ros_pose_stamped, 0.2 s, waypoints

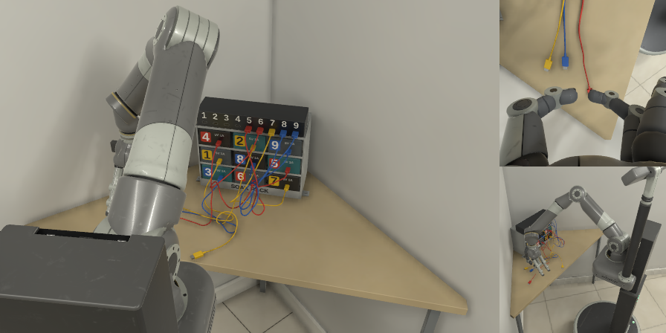R 597 202 113, 3 3 -100, -99 13 -3, 16, tips 0 -21 158, 30 124 158, 0 19 160, -30 124 158. Base. Camera -419 -239 955, 80 10 -59, 12 -99 -1
pose: {position: {x: 0.5966, y: 0.2022, z: 0.1129}, orientation: {x: -0.658, y: 0.753, z: 0.000, w: 0.020}}
gripper: {position: 0.0159}
thumb: {thumb_x: 0.0000, thumb_y: -0.0206, thumb_z: 0.1579}
index: {index_x: 0.0303, index_y: 0.1238, index_z: 0.1579}
middle: {middle_x: 0.0000, middle_y: 0.0186, middle_z: 0.1603}
ring: {ring_x: -0.0303, ring_y: 0.1236, ring_z: 0.1580}
base: {forward: 0.0000, left: 0.0000, turn_left: 0.000}

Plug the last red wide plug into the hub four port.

pose: {position: {x: 0.5880, y: 0.2359, z: 0.0857}, orientation: {x: -0.724, y: 0.689, z: 0.016, w: 0.018}}
thumb: {thumb_x: 0.0000, thumb_y: -0.0213, thumb_z: 0.1582}
index: {index_x: 0.0303, index_y: 0.1252, index_z: 0.1573}
middle: {middle_x: 0.0000, middle_y: 0.0185, middle_z: 0.1604}
ring: {ring_x: -0.0303, ring_y: 0.1260, ring_z: 0.1560}
